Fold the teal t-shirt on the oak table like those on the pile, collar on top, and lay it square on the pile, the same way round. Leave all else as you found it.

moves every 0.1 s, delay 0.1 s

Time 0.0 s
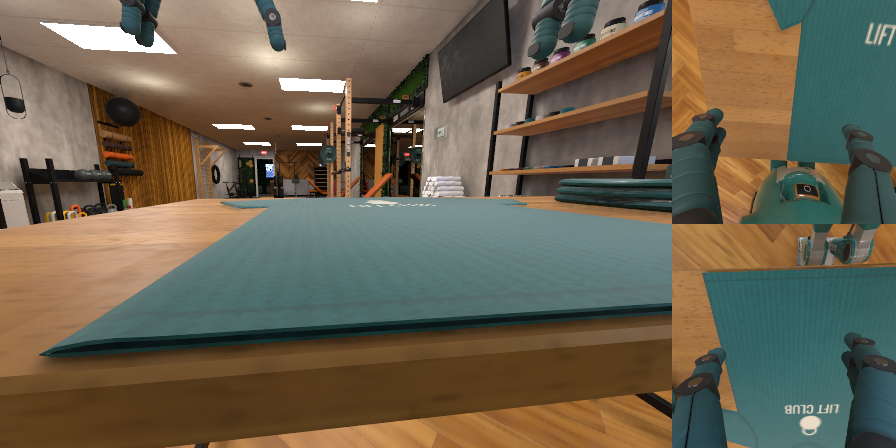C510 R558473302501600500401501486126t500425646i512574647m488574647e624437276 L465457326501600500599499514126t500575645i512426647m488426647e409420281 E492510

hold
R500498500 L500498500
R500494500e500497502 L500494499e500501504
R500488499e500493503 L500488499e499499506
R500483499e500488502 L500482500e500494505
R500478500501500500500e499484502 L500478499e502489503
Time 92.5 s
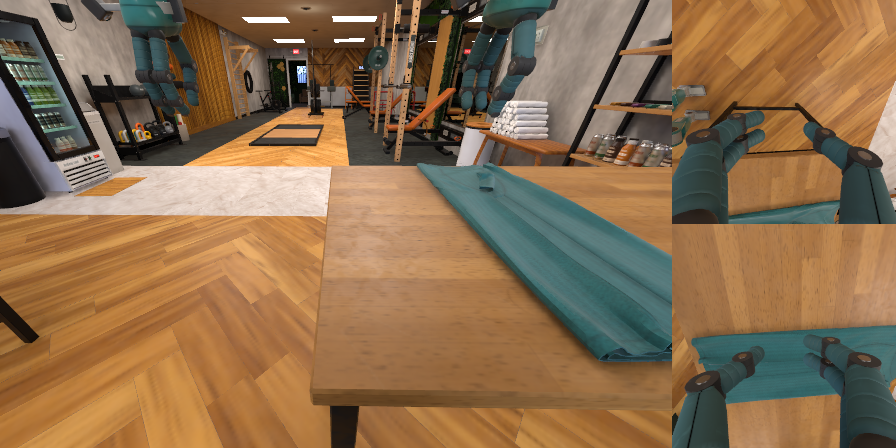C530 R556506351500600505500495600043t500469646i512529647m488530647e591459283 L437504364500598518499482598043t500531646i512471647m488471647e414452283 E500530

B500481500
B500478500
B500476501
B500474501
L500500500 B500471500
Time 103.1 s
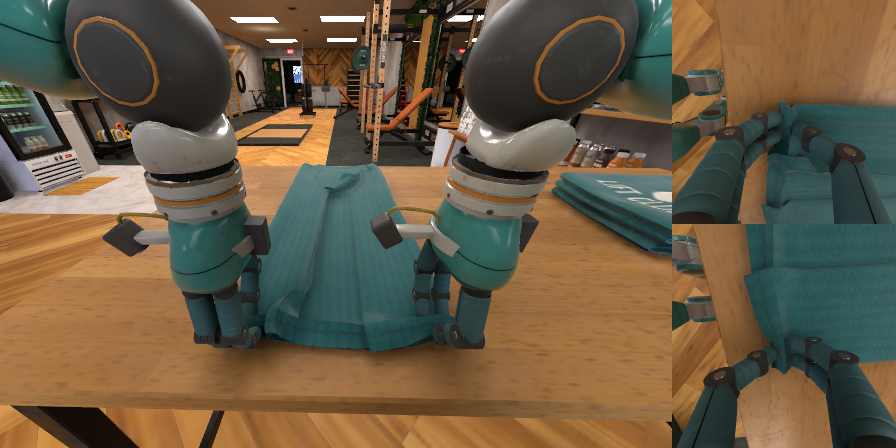C530 R528557295500600506499494600010t500485646i512513648m488513648e601488276 L476554293500600505500495600008t500517646i512492648m488491648e407470281 E500530

Rt500523488i500482491m500480491 Lt500488496i500509496m500509496
Lt500479491i500516492m500516492
Lt500474487i500520489m500520490
Ri500484493
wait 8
R500498499e500495502 L499497499
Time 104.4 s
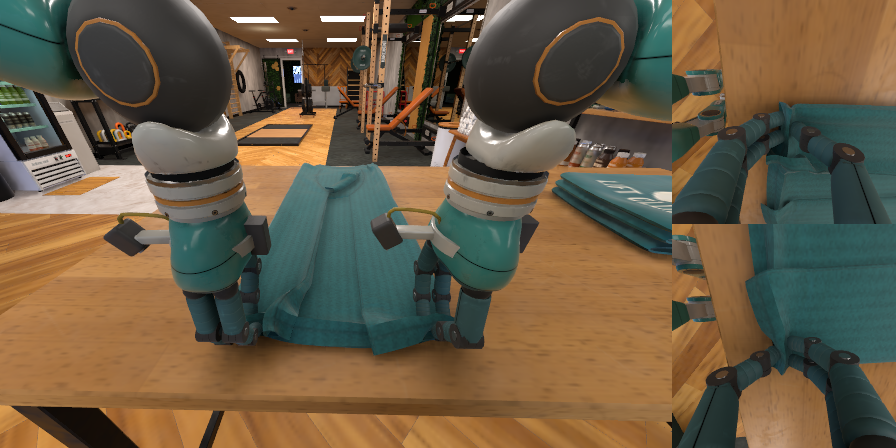C530 R529557295500600505499495600004t500489644i512510646m488510646e601488275 L476554294500600506500494600003t500515646i512494647m488494647e407470281 E500530

R500492499 L499492499
R500488499500500500500 L500488500
R500486499501500500500 L500486501501500500500
R501485499 L500485500
R500484499 L500484500
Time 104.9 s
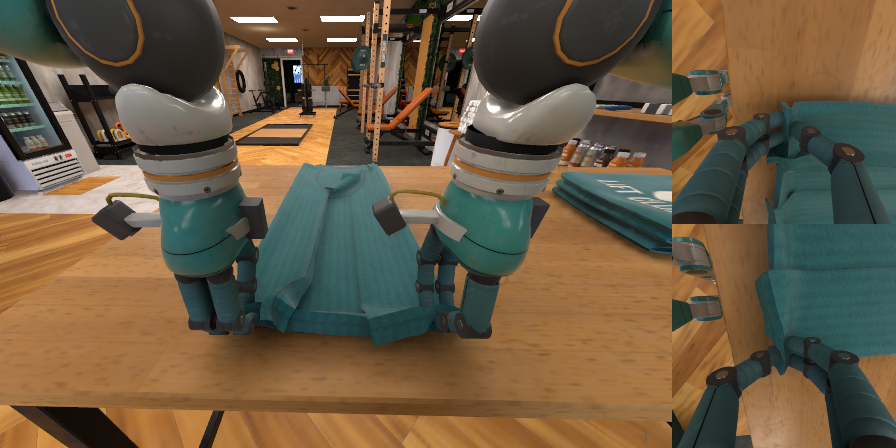C530 R528552294500600506499494600004t500489644i512510646m488510646e601485276 L476550294500600506500494600003t500515646i512494647m488494647e406467281 E500530

R500483500 L500482500
R500482500 L500481500
R500481499501500500500 L500481500501500500500
R500480499 L500480500e499485498
R500479499 L500480500e499484498
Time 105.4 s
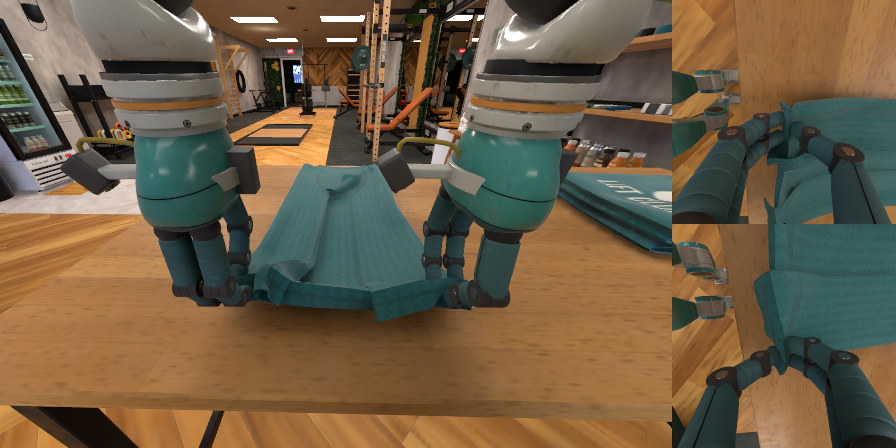C530 R529542294500600507500493600004t500489644i512510646m488510646e602479277 L475540293500600507500493600003t500515646i512494647m488495647e404462280 E500530

R500479500 L501479500
R500479500501500499500 L501478499501500500500
R500477500 L500477500
R500477499501500500500 L500477500501500500500
R500477499 L500476500501500500500
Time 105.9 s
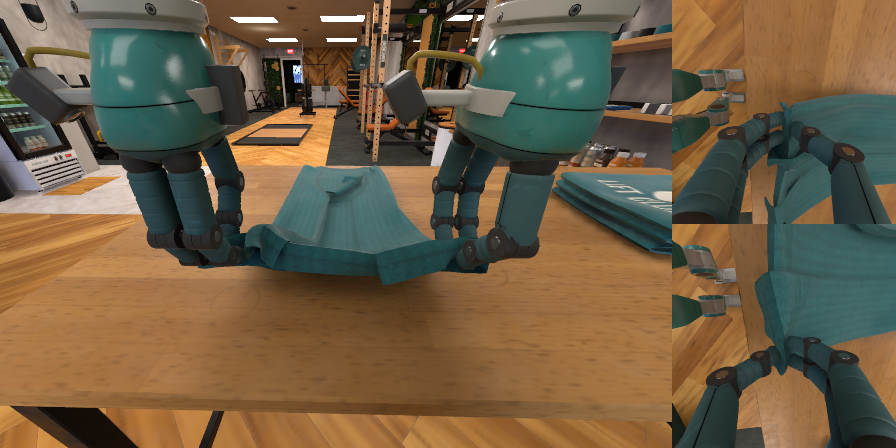C530 R529530294500600509499491600004t500489644i512510646m488510647e602473278 L476528293500600509500491600003t500515646i512494647m488495647e404454278 E500530

R500477499502500500500 L500476500502500500500
R500476500 L500477500502500500500
R500477500502500500500 L500477500502500500500
R500477500502500500500 L500477500502500500500
R500477499502500500500 L500477500502500500500
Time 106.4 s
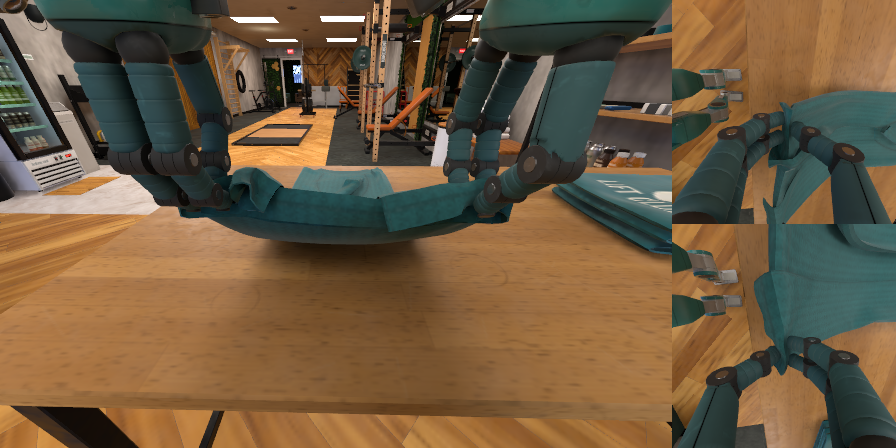C530 R529517294500599512499488599004t500489644i512510646m488510647e602465278 L476515293500599512500488599003t500515646i512494647m488495647e403447276 E500530

R500477499502500500500 L500477500502500500500
R500478500503500500500 L500477500502500500500e500485495
R500479500 L500478500502499500500e500485494
R500479500502500500500 L501479501502499500500
R500479500502500499500 L501479501503500500500
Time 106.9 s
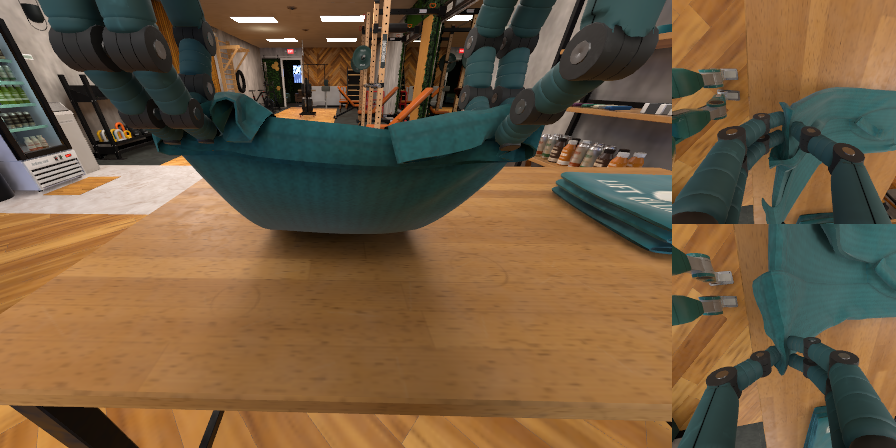C530 R529505294500599516500484599004t500489644i512510646m488510647e602458277 L475502293500599516500484599003t500515646i512494647m488495647e402439273 E500530

R500482500502500500500 L500482500
R500482500502500500500 L500481500502500500500
R500482500502500500500e499486498 L500482500502500500500
R500483500502500500500e500481496 L500483500502500500500
R500484500e501479495 L500484501502500500500
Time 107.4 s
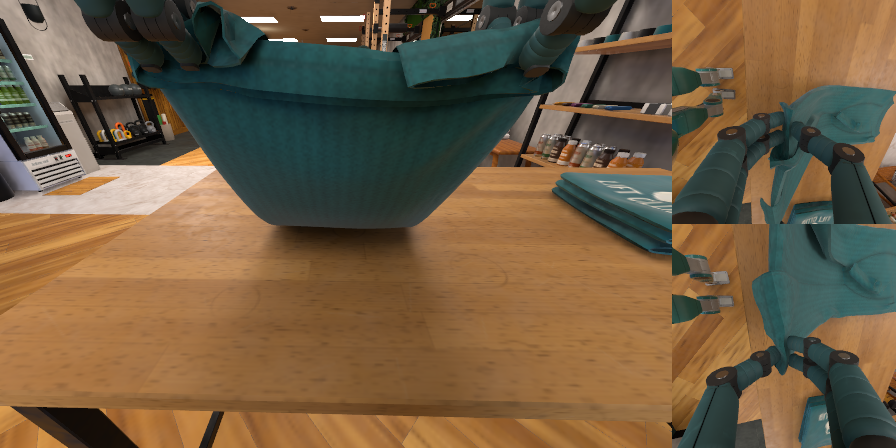C530 R529494295500598520499480598004t500489644i512510646m488511647e601452277 L476492294500598520500480598003t500515646i512494647m488495647e402434271 E500530

R500486500501500500500t500520490e500483496 L500485501
R500487500502500500500 L500487500501500500500
R500487500 L500488500502500500500
R500489500501500500500 L500489500
R500491500 L500490500501500500500
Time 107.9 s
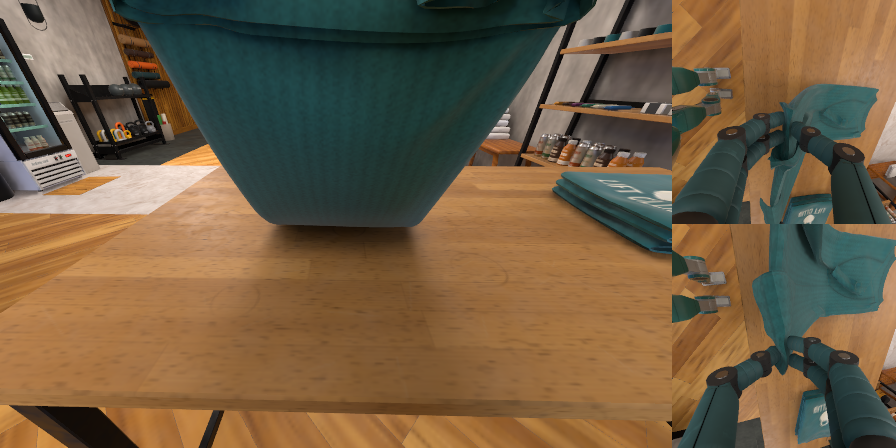C530 R529486295500597523499477597004t500490644i512510646m488511647e601443275 L476483294500597523500477597003t500515646i512494647m488495647e402430270 E500530

R500495500501500500500 L500494500
R500498500
hold
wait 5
B501499500
B510498500
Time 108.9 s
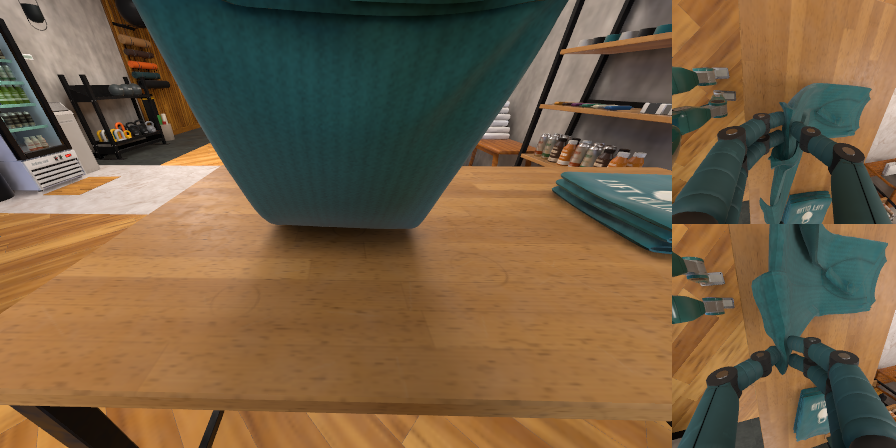C530 R529483295500597524499476597004t500490644i512510646m488511647e601442274 L476481294500597524500476597003t500515646i512494647m488495647e402429269 E500530

B524495500
B539491500
B549489501
B552489501
B549489501
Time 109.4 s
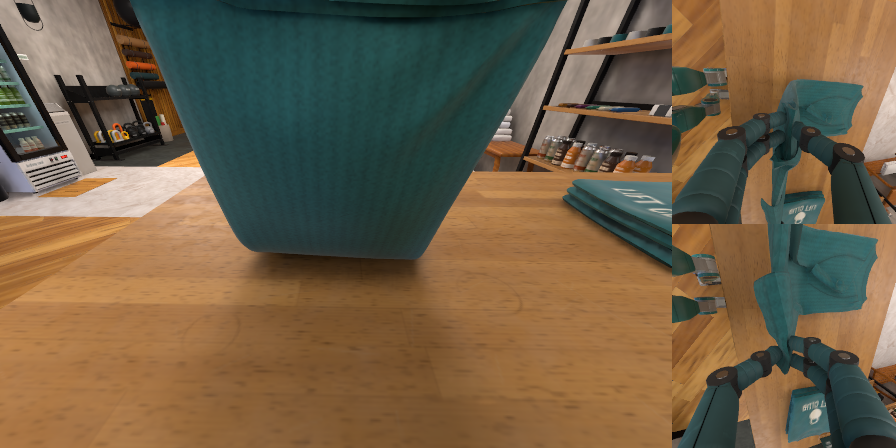C530 R529483295500597524499476597004t500490644i512510646m488511647e601442275 L476481294500597524500476597003t500515646i512494647m488495647e402429269 E500530

B541491500
B527494500
B512497500
hold
hold
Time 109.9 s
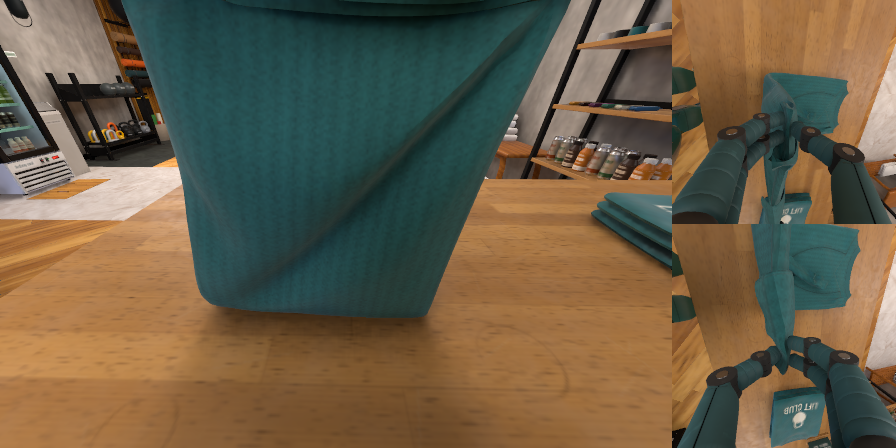C530 R529483295500597524499476597004t500490644i512510646m488511647e601442273 L476481294500597523500477597003t500515646i512494647m488495647e402429268 E500530

hold
hold
hold
hold
hold
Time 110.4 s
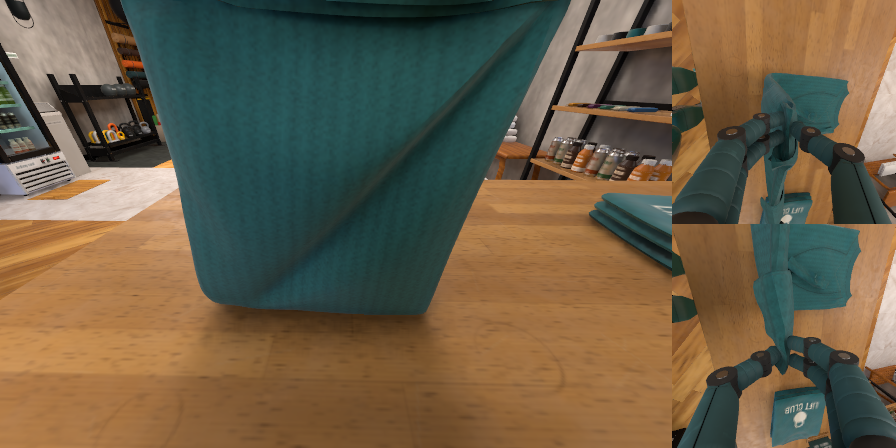C530 R529483295500597524499476597004t500490644i512510646m488511647e601442274 L476481294500597524500476597003t500515646i512494647m488495647e402429269 E500530

hold
hold
hold
hold
hold
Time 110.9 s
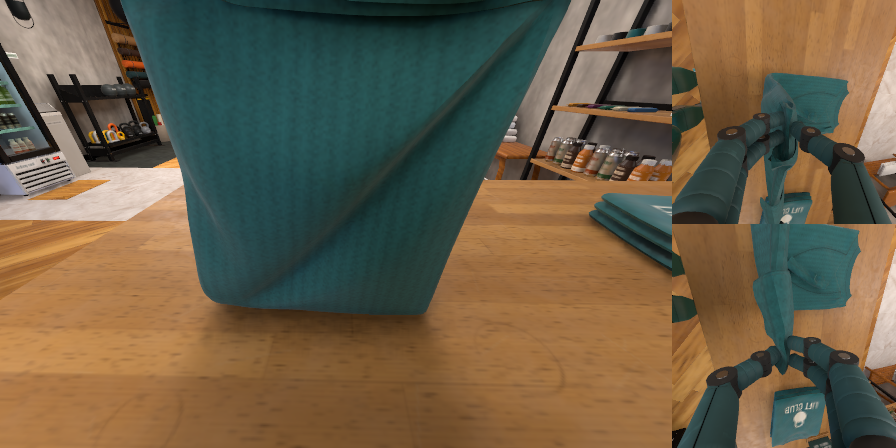C530 R529483295500597524499476597004t500490644i512510646m488511647e601442274 L476481294500597524500476597003t500515646i512494647m488495647e402429269 E500530

hold
hold
hold
hold
hold
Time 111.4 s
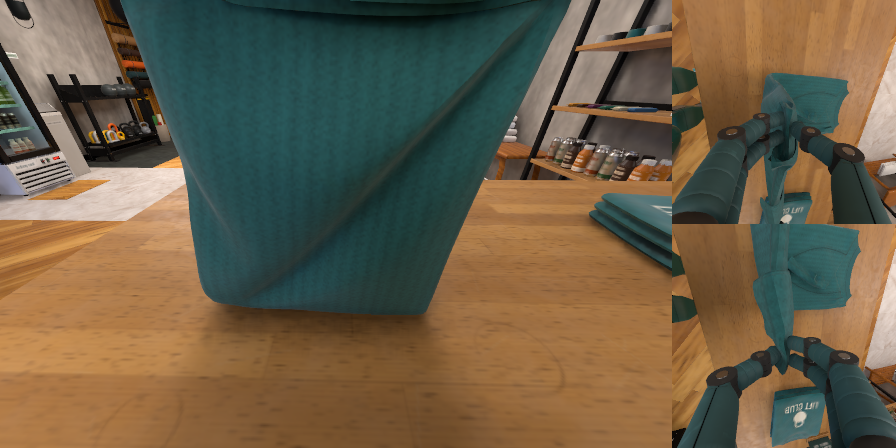C530 R529483295500597524499476597004t500490644i512510646m488511647e601442274 L476481294500597524500476597003t500515646i512494647m488495647e402429269 E500530

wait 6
R499501505 L499501505
R499502511 L498503511
R498503514 L498504515
R498504515 L499504515
R498505516499500500500 L498505516500500500500
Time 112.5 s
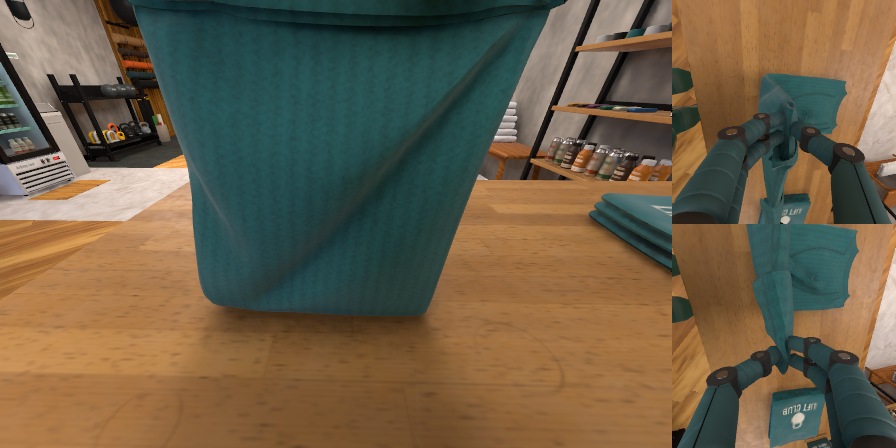C530 R528484299500597524499476597004t500490644i512510646m488511647e600443275 L475482298500597524500476597003t500515646i512494647m488495647e402431270 E500530

R498505517 L498506517
R498506519 L498507518499500500500
R498507519 L497507520
R497507520 L497508521
R497508520500500501500 L498509520500500500500
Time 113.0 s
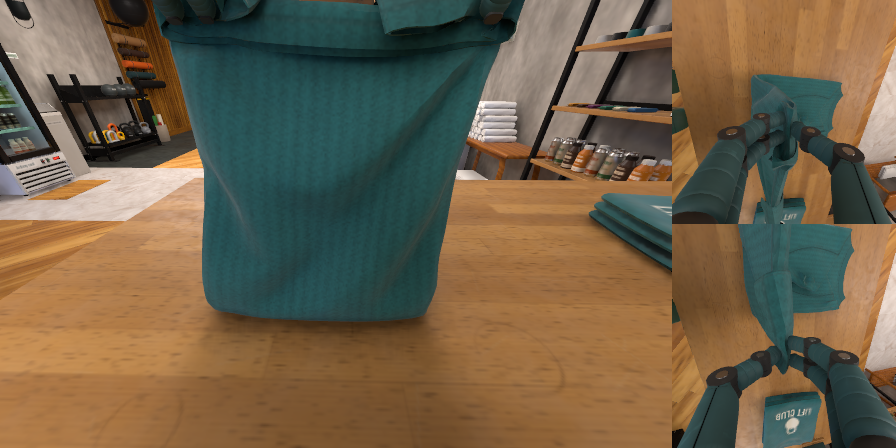C530 R527487308500597523499477597004t500490644i512510646m488511647e598446278 L474485308500597522500478597003t500515646i512494647m488495647e403434272 E500530

R498509521499500501500 L498510521
R498510521 L498511521500500500500
R498511522 L498512522
R498512522500501500500 L498512522500500500500
R498513522 L498513521499500500500
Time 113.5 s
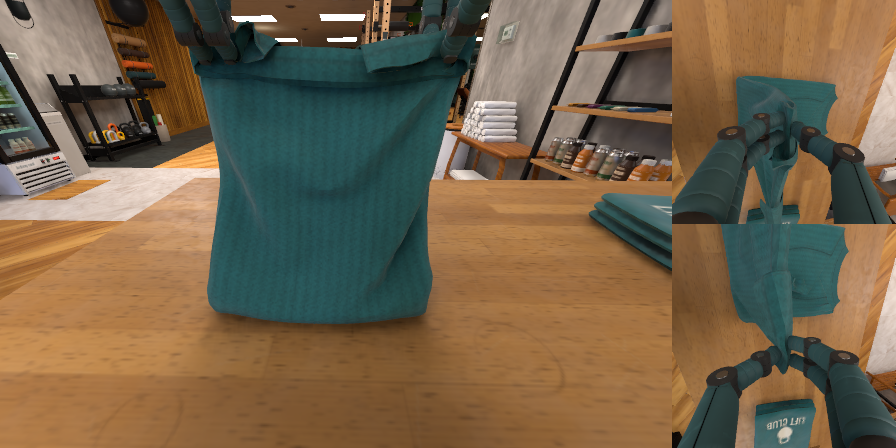C530 R526493320500598522499478598004t500490644i512510646m488511647e594450281 L473491320500598522500478598003t500515646i512494647m488495647e406439276 E500530

R499514521500500500500 L498514522
R499515521 L499515522
R499517522500500500500 L499517521
R499518522 L499519522
R499519521500500500500 L499520522500500500500
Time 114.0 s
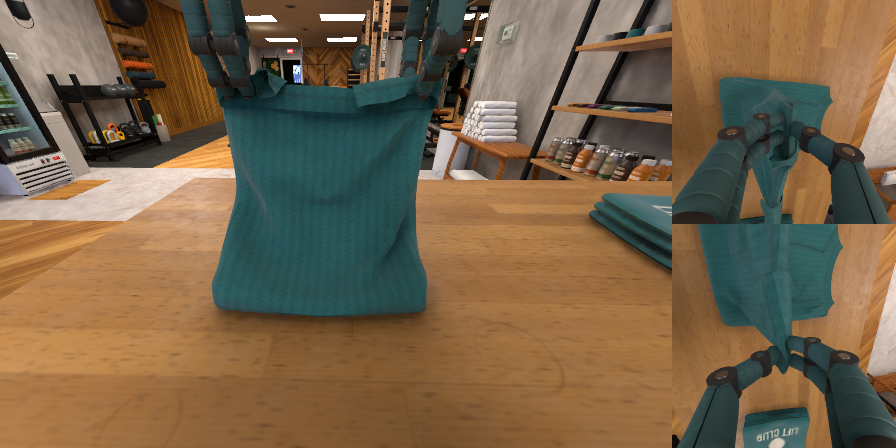C530 R525501332500598521500479598004t500490644i512510646m488511647e589455284 L472499332500598521500479598003t500515646i512494647m488495647e410445279 E500530

R499521521e491508504 L499521520
R499522520e490508504 L499522520
R499522519500500501500e490510504 L499523519500500500500
R500523519 L499523518
R500523518500500500500 L500524518
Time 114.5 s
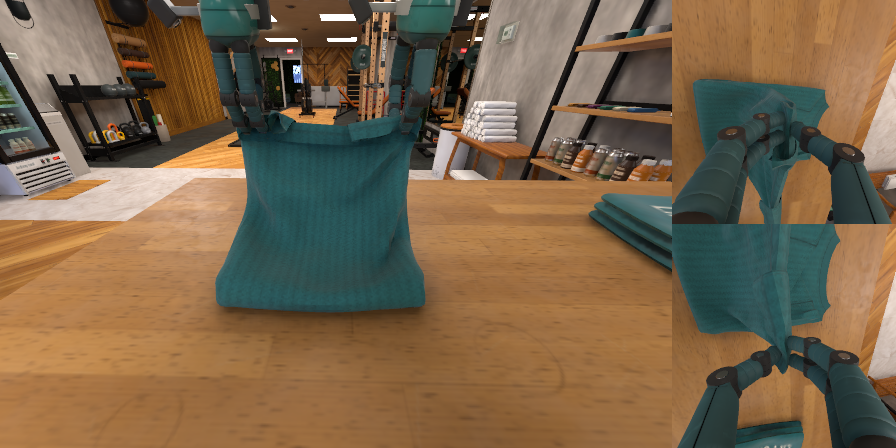C530 R524513343500598520500480598004t500490644i512510646m488511647e584461286 L472511343500598520500480598003t500515646i512494647m488495647e415452283 E500530

R500523516 L500523517
R500521516 L499523515500500500500
R499521515 L499521514
R499521513 L500521513
R500520512 L500521513
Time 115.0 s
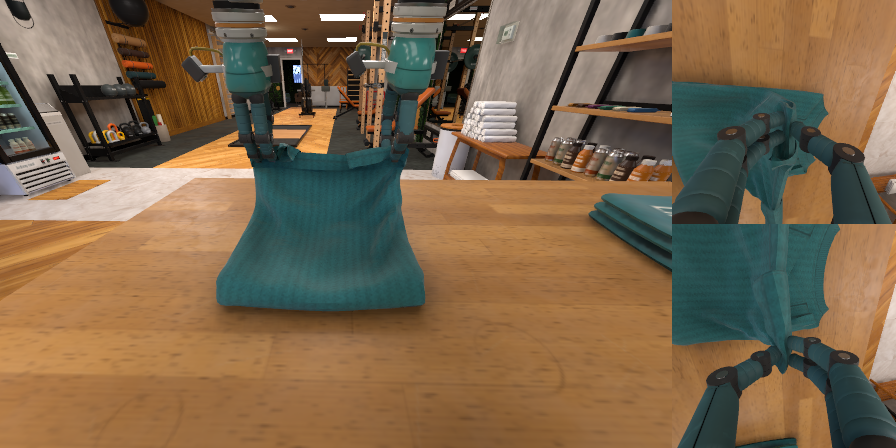C530 R524525352500598519499481598004t500490644i512510646m488511647e577467288 L471523352500598519499481598003t500515646i512494647m488495647e421460286 E500530

R500519512501500500500 L500520512501500500500
R500520511 L500519510502500500500
R500519510502500500500 L500518509
R499517509 L499518509
R500517508 L500518508501500500500
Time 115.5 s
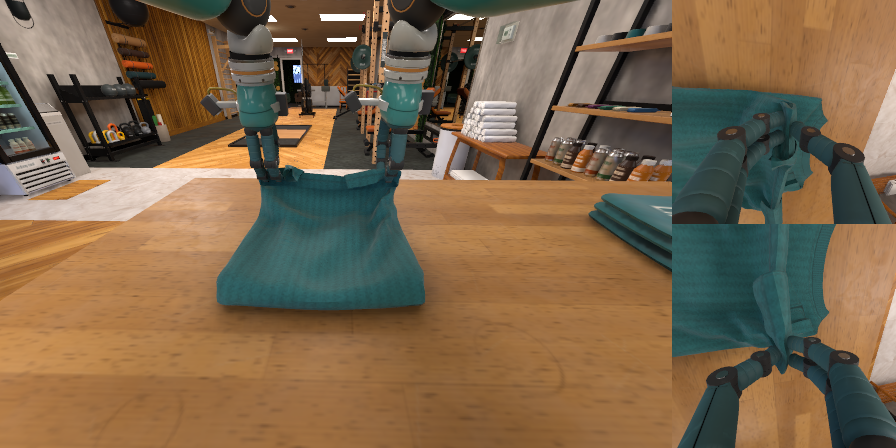C530 R524536358500598521499479598004t500490644i512510646m488511647e572473289 L471534359500598521499479598003t500515646i512494647m488495647e427467288 E500530

R500516508 L500516507
R500515507501501500500 L500515506501500500500
R499514506 L500514506
R500513505501500500500 L500513505501500501500
R500511504 L500511504
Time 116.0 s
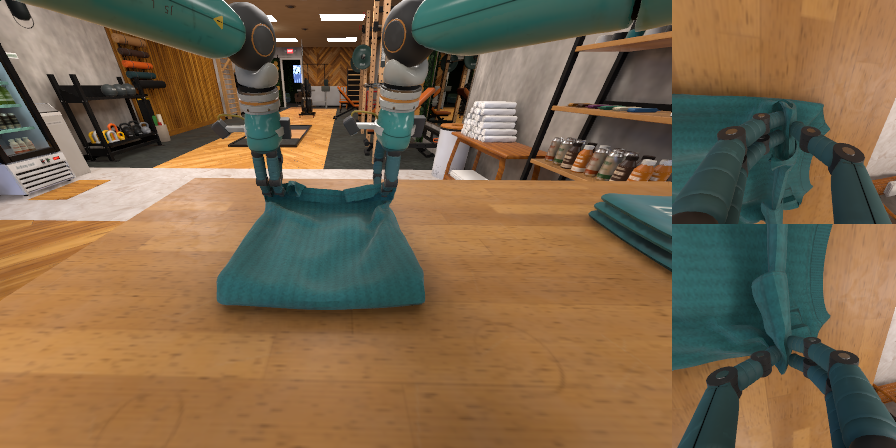C530 R524545362500598522500478598004t500490644i512510646m488511647e566478289 L471543363500598522499478598003t500515646i512494647m488495647e432473288 E500530

R500506503 L500507502501500500500
hold
hold
hold
hold
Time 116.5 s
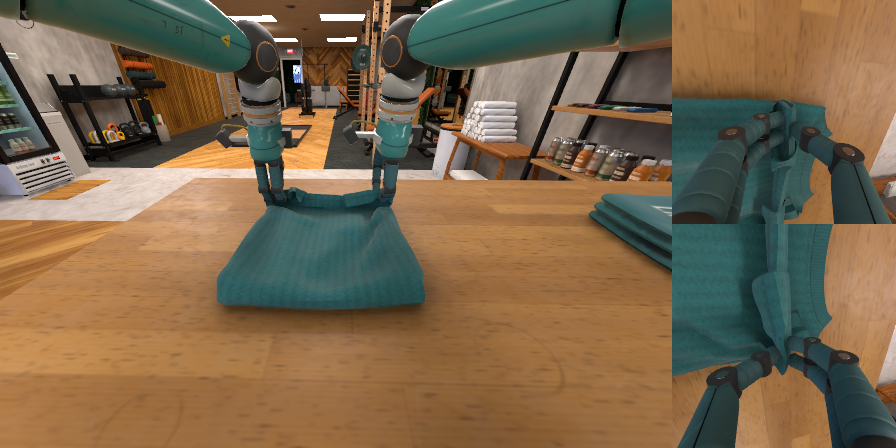C530 R524548363500597522500478597004t500490644i512510646m488511647e565480289 L471546364500597523500477597003t500515646i512494647m488495647e433475288 E500530

Rt500515492i500488494m500486493 Lt500481491i500514493m500512494
Rt500498498i500504499m500502498 Lt500498497i500496498m500494499
Rt500481501i500519501m500519500 Lt500515499i500480499m500479500
Rt500476501i500521501m500523500 Lt500521500i500473500m500473500
Rt500477502i500521501m500522501 Lt500522501i500474500m500475500
Rt500488501i500511500m500511500 Lt500511501i500485500m500486500
Rt500496500m500504500 Lt500503500i500494500
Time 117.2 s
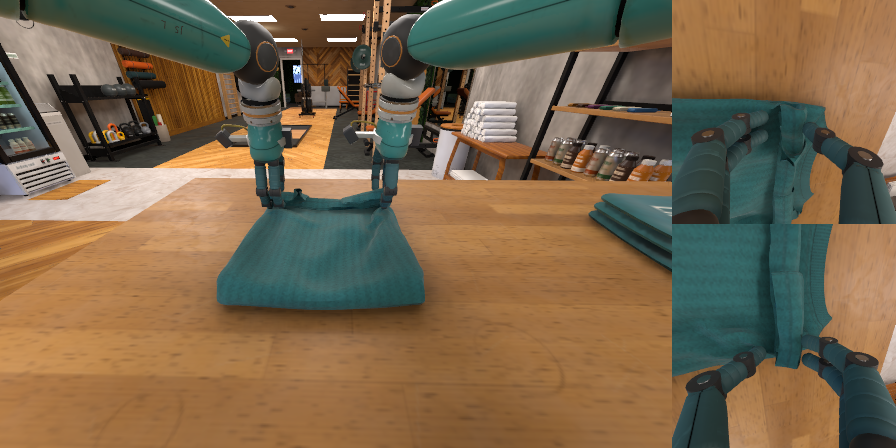C530 R524548363500597522500478597045t500468645i512530647m488531647e565480288 L471546364500597523499477597045t500533645i512471647m488471647e433475288 E500530

Li500499500m500499500
hold
hold
R500500501501500500500 L500500502
R500500503 L500500504501500500500
R501500505502500500500 L501500505502500500500
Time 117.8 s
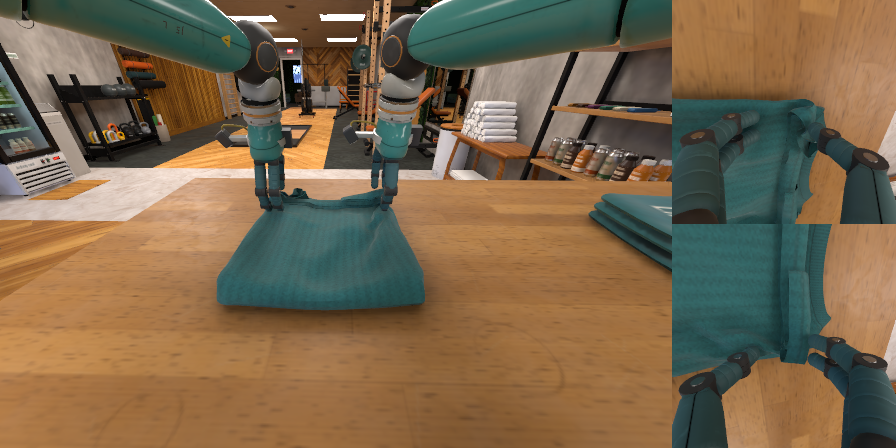C530 R524548363500597523500477597053t500464645i512535647m488535647e565480288 L471546365500597523499477597054t500536645i512465647m488465647e434475288 E500530

R500500506503500501500 L500499506503500500500
R500500507503500500500 L500499506503500500500
R500500507504500500500 L500500507503500500500
R499499508504500500500 L500500508504500500500
R501500509504500500500 L500500509504501500500
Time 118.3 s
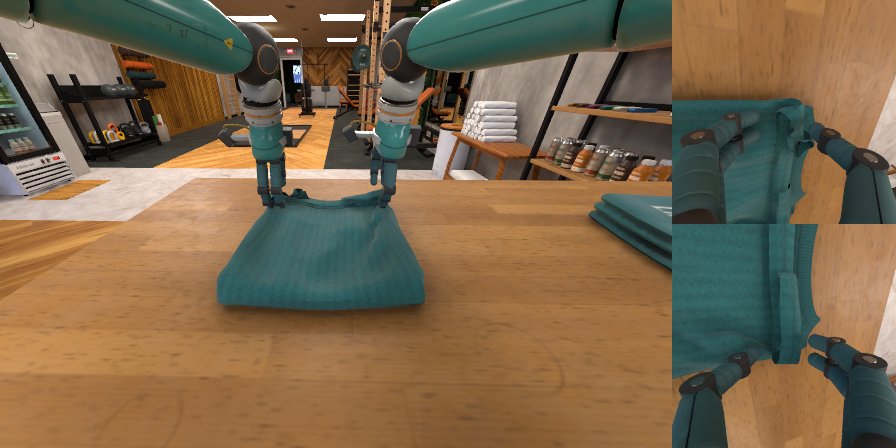C530 R524548367500596529500471596053t500464645i512535647m488535647e564480288 L471546368500596528499472596054t500536645i512465647m488465647e435475288 E500530

R500499509504500500500 L500500509504501500500
R500500509504500500500 L500500509504500500500
R500500509504500500500 L500500509505500500500
R500500510505500500500 L500500509505500500500
R500500509505500500500 L500500509504500500500
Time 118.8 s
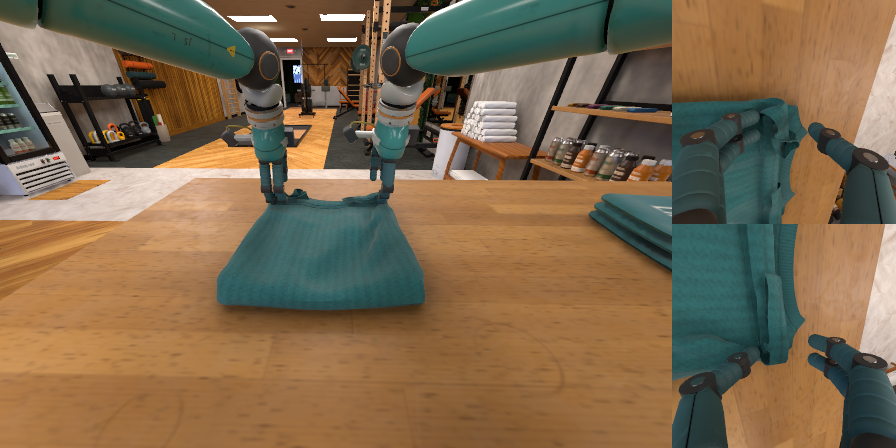C530 R524548372500593536500464593053t500464645i512535647m488535647e562481288 L471546373500593536500464593054t500536645i512465647m488465647e436476288 E500530

R500500508504500500500 L500500508504500500500
R500500508503500500500 L500500507504500500500
R500500507503500500500t500501500 L500500507503500500500
R500499506503500500500 L500500506502500500500
R501500505503500500500e499497501 L501500505502500500500
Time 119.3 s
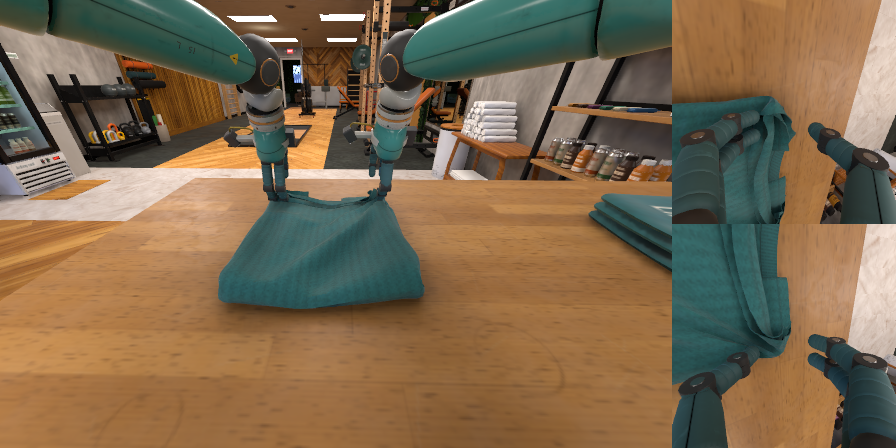C530 R524548377500591542499458591053t500464645i512535647m488535647e561481288 L471546378500591542500458591054t500536645i512465647m488465647e438477288 E500530

R500495505e499494502 L500495504502500500500
R500486504 L500487504
R500481502t500501500 L499480503
R500477501 L500477502
R500478500 L500478501
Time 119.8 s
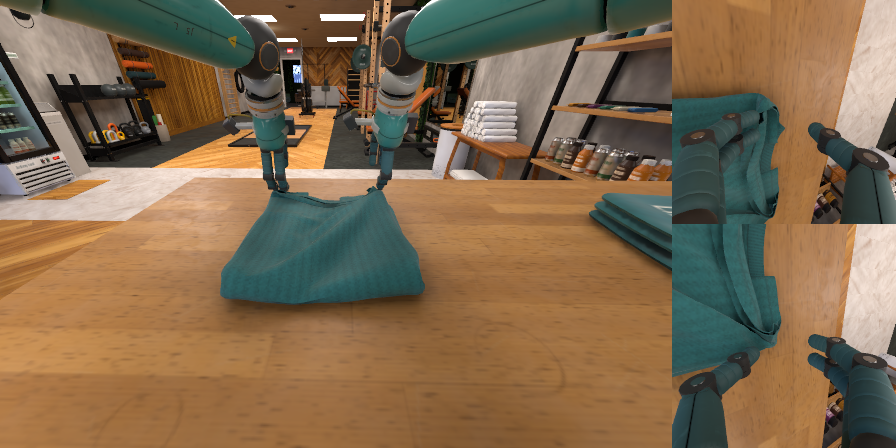C530 R524541379500590544499456590053t500464645i512535647m488535647e561478289 L471539380500590544500456590054t500536645i512465647m488465647e438474289 E500530

R500479500 L500479501
R500479500499500500500 L500479500499500500500
R500480498497500500500 L501479498497500500500
R500480494495500500500 L500481493495500500500
R500481489494500500500 L500481490494500500500
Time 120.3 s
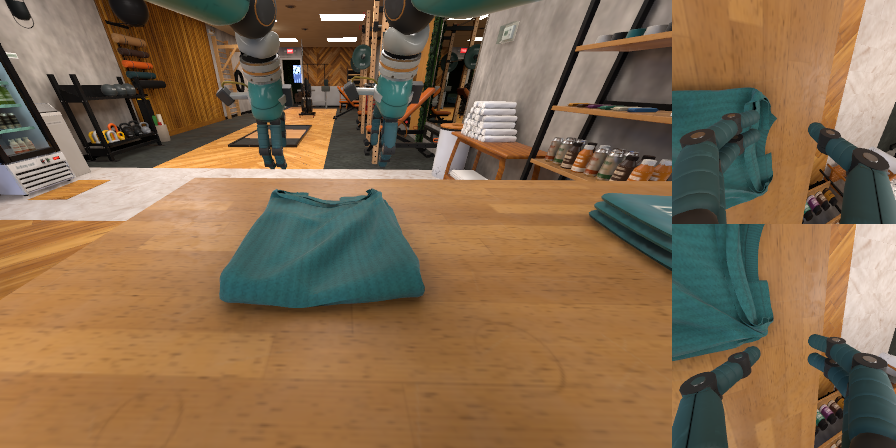C530 R524529378500591541500459591052t500465645i512535647m488535647e562472290 L471527379500591541500459591054t500536645i512465647m488465647e437468289 E500530

R500481485495500500500 L500480485494500500500
R500480481495500500500 L500480481494500500500
R500481476494500500500 L500481477494499500500
R500483472493500500500e517487498 L500483473494499500500
R500485470493500500500 L500484471494500500500
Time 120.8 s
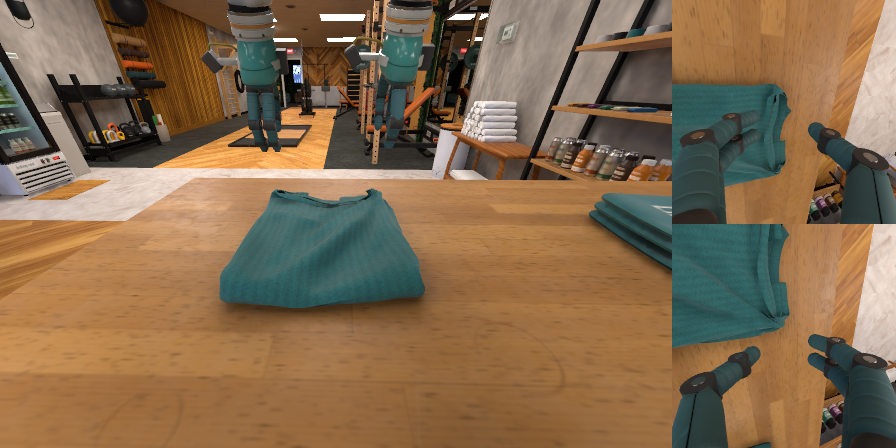C530 R524519368500595531500469595052t500465645i512535647m488535647e568466290 L471517369500595531500469595053t500536645i512465647m488465647e432460288 E500530

R500486469493500500500 L500486470493500500500
R500490469493500500500 L500490469493500500500
R500493469493500500500 L500492470493500499500e484489495
R500496470493500500500 L500495471493500499500
R500498472494500500500 L499498472494500500500
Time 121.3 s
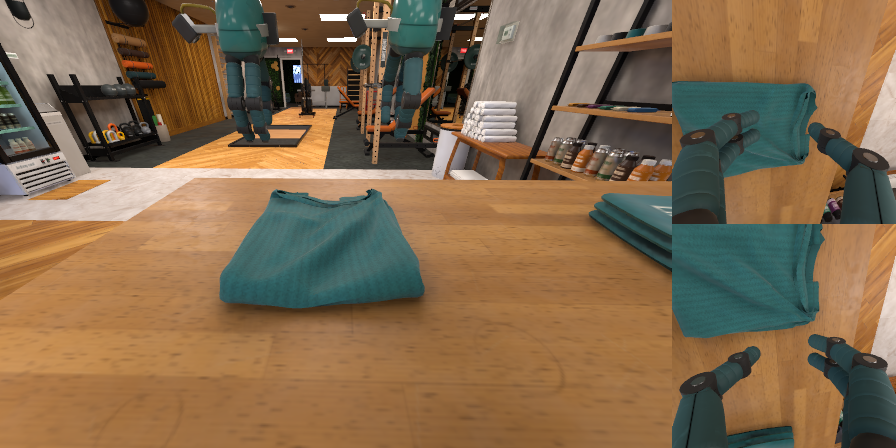C530 R524513350500598520500480598052t500465645i512535647m488535647e577461288 L471511351500598520500480598053t500536645i512465647m488465647e421454286 E500530

R499500473495499500500 L499500473495500500500
R499500473495499500500 L498500474495500500500
R499501473495500500500e510497497 L498500474495500500500
R499501474495500500500 L498500474496500500500
R499501475496500500500 L497500474496500500500
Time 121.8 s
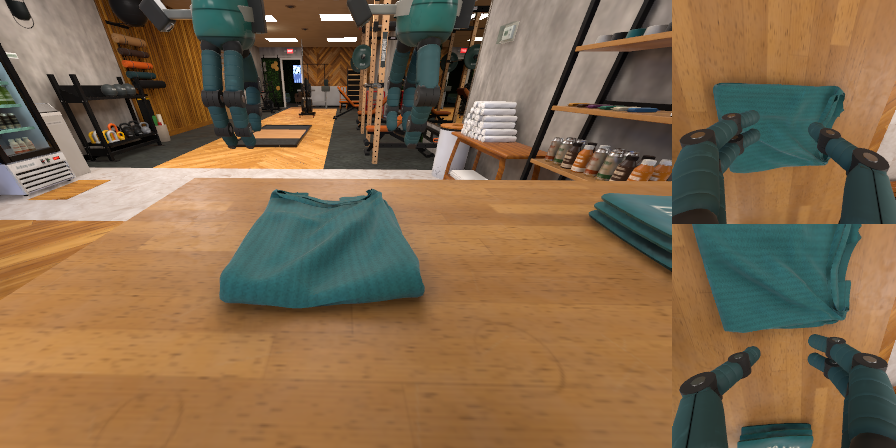C530 R524513335500599511499489599052t500465645i512535647m488535647e584461286 L470511336500599511500489599053t500536645i512465647m488465647e414452283 E500530

R499501475496500500500 L497501475496500500500
R500502476496500500500 L497501476496500500500
R499502477496500500500 L497500478496500500500
R498501479496500500500 L498501479496500500500
R499501481497500500500 L498501481497500500500
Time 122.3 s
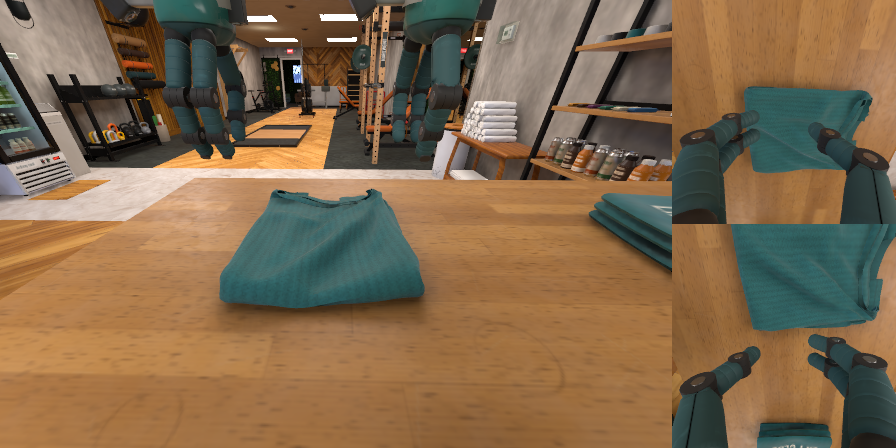C530 R523514322500600504499496600052t500465645i512535647m488535647e589462284 L469511323500600504500496600053t500536645i512465647m488465647e407451280 E500530

R500502482497500500500 L497501482497500500500
R499502484 L497501484
R499502489498500500500 L499501489498500500500
R500501495
L500501499
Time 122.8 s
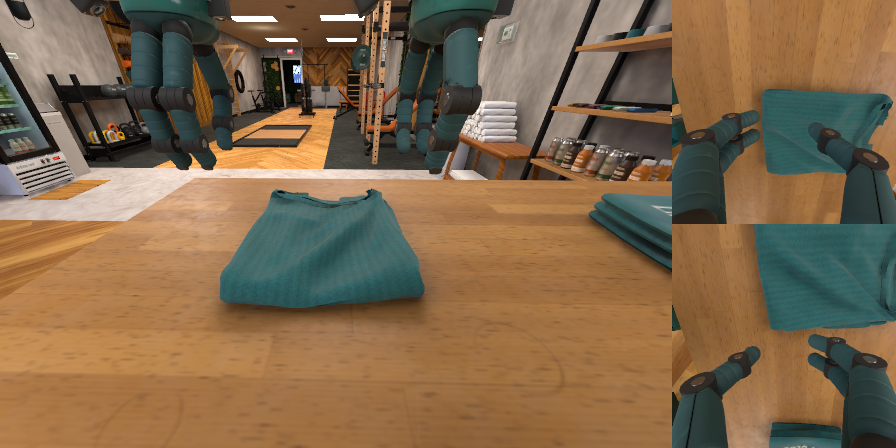C530 R523515314500600500500500600052t500465645i512535647m488535647e591463284 L468512314500600500500500600053t500536645i512465647m488465647e403450278 E500530

hold
hold
E490499
E465496
E432492
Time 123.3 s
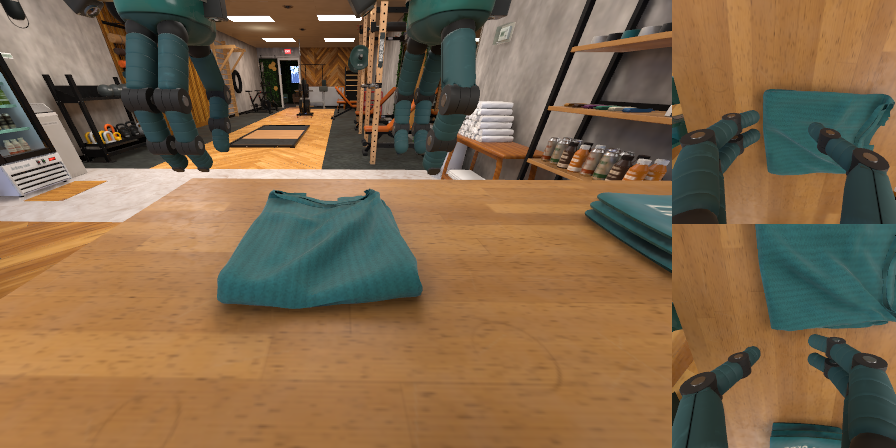C530 R521515314500600500497500600052t500465645i512535647m488535647e590463285 L466512314500600500498500600053t500536645i512465647m488465647e402450276 E499530

E400489
E380487
E376487
E389488
E418491
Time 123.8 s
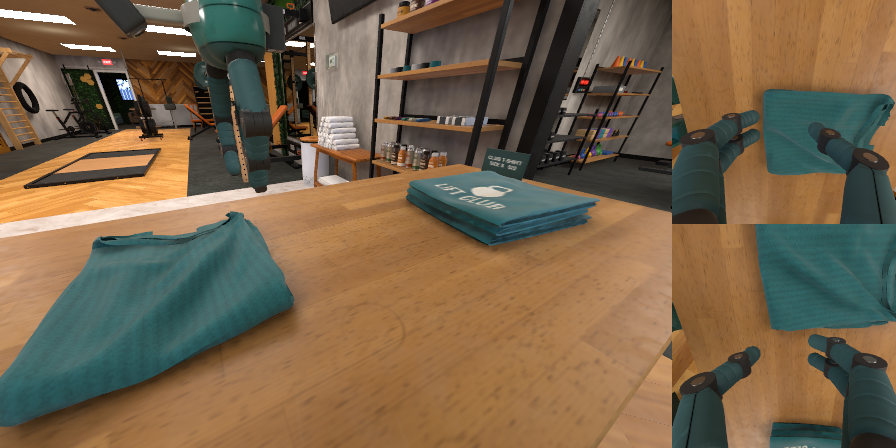C526 R472516311500600499445500583052t500465645i512535647m488535647e546464324 L426513282500600500445500583053t500536645i512465647m488465647e392452216 E467526

hold
hold
hold
hold
hold
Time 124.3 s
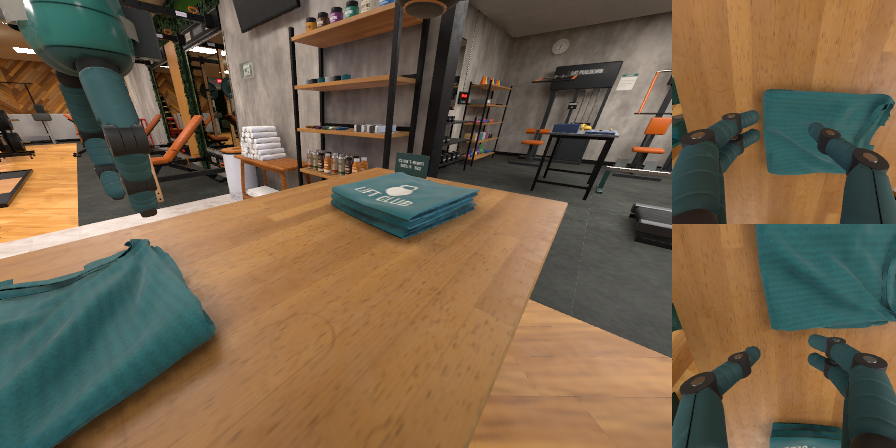C525 R455516303500600499428500569052t500465645i512535647m488535647e524465331 L416514264500600500428500569053t500536645i512465647m488465647e397452192 E454525

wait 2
E505500
E525503
E557506
E591510
E616513
E624514
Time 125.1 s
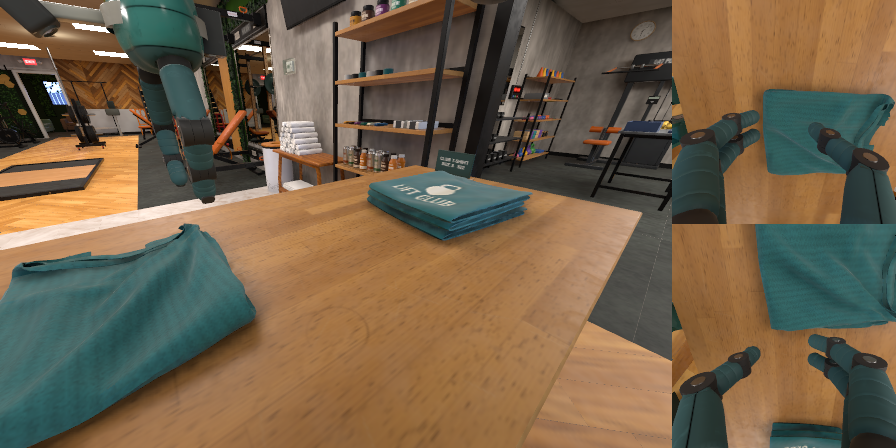C526 R471516311500600499443500582052t500465645i512535647m488535647e544464325 L425513280500600500443500582053t500536645i512465647m488465647e392452213 E466526

E616513
E592510
E557506
hold
hold
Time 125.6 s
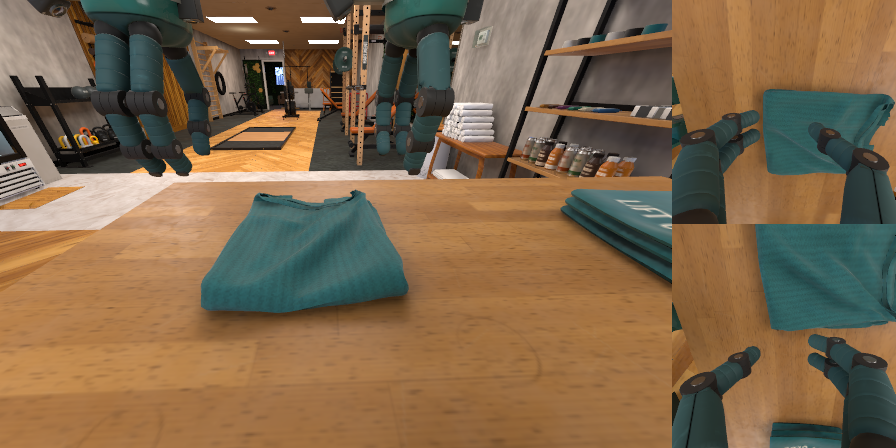C530 R520515314500600500496500600052t500465645i512535647m488535647e589463287 L465512313500600500496500600053t500536645i512465647m488465647e402451274 E498530

hold
hold
hold
hold
R499504499501500500500 L500504499501500500500t500496500i500504500m500504500
R499509499502500500500t500504499i500497499m500497499 L501509497t500488500i500512500m500512500
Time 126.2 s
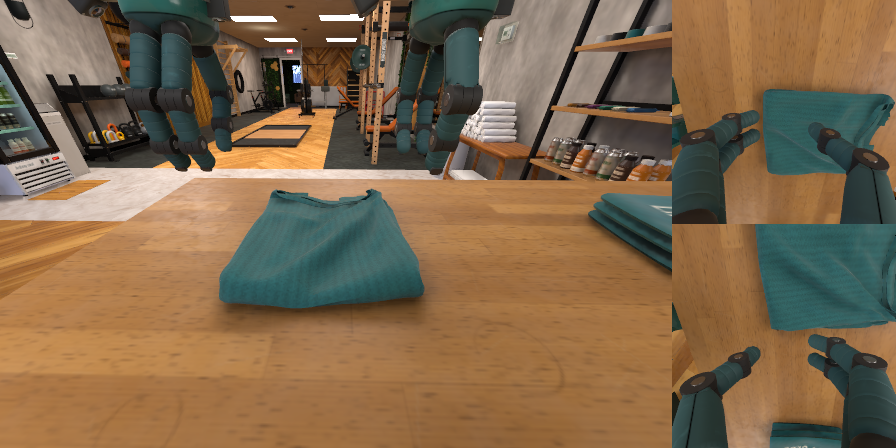C530 R523515314500600500499500600052t500465645i512535647m488535647e591463284 L468512314500600500500500600053t500536645i512465647m488466647e403450278 E500530

R500513498t500502500i500498500m500498500 L501512495502500500500t500488500i500512500
R500514498502500500500t500505499i500496499m500496499 L502514495t500494499i500505499m500505499
R500516497503500500500t500500501i500500501m500500501 L502516495503500500500t500498500i500503500m500502500
R500517497503500500500i500500501m500500501 L503517493503500500500t500495499i500504499m500504499
R500518497502500500500 L503518493503500500500t500487497i500510498m500510498e498504500
